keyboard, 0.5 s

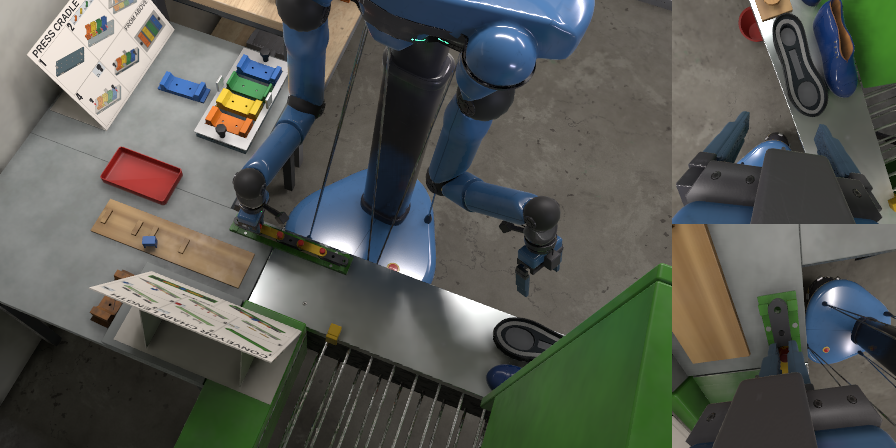R -158 1541 735, 0 100 0, 33 0 94, 15. L 531 1394 538, 23 93 -29, -79 1 -61, 94. Base. Camera 1589, 3 90 43, 100 -4 0

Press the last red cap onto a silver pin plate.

R> f2 z11
